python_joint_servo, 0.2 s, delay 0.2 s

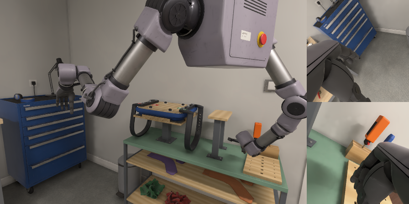R joints -36 15 73 -65 -50 138, 143 -511 778, 14 -32 -94, 21 -92 34, 0, tips 21 44 80, 20 48 125, 5 43 75, -11 40 66, -27 38 60. L joints 24 24 90 24 -77 0, 592 424 1066, 0 0 -100, -100 0 0, 96, tips 15 12 123, 26 -105 124, 5 -106 125, -16 -106 122, -40 -102 103. Torso joints 613. Base. Camera -365 527 1263, 83 -54 -17, -54 -84 2
right.servo_j([-0.632, 0.266, 1.270, -1.133, -0.878, 2.406])
right.gripper.move(0.000)
right.move_thumb(0.021, 0.044, 0.080)
right.move_index(0.020, 0.048, 0.125)
right.move_middle(0.005, 0.043, 0.075)
right.move_ring(-0.011, 0.040, 0.066)
right.move_little(-0.027, 0.038, 0.060)
left.servo_j([0.415, 0.424, 1.574, 0.424, -1.343, 0.003])
left.gripper.move(0.096)
left.move_thumb(0.015, 0.012, 0.123)
left.move_index(0.026, -0.105, 0.124)
left.move_middle(0.005, -0.106, 0.125)
left.move_ring(-0.016, -0.106, 0.122)
left.move_little(-0.040, -0.102, 0.103)
torso.move(0.613)
base.move(0.000, 0.000, 0.000)

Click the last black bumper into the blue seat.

right.servo_j([-0.778, 0.234, 1.566, -1.072, -0.984, 2.257])
left.servo_j([0.415, 0.423, 1.574, 0.423, -1.343, 0.003])
